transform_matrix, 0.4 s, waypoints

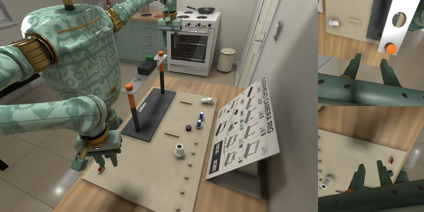R 406 -377 184, 0 -1 -100, -88 -47 1, 29. L 387 253 329, 1 0 -100, -100 -1 -1, 46. Base. Camera 677 -557 632, -33 69 -64, 92 38 -5
right matrix: 0.467 -0.884 -0.002 0.406 -0.884 -0.467 -0.007 -0.377 0.005 0.005 -1.000 0.184; gripper: 0.029
left matrix: 0.015 -1.000 0.008 0.387 -1.000 -0.015 0.004 0.253 -0.004 -0.008 -1.000 0.329; gripper: 0.046
base: 0.000 0.000 0.000

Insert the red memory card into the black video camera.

right matrix: 0.069 -0.998 0.008 0.326 -0.989 -0.069 -0.134 -0.352 0.134 0.001 -0.991 0.088
left matrix: 0.015 -1.000 0.000 0.422 -1.000 -0.015 0.013 0.388 -0.013 0.000 -1.000 0.323
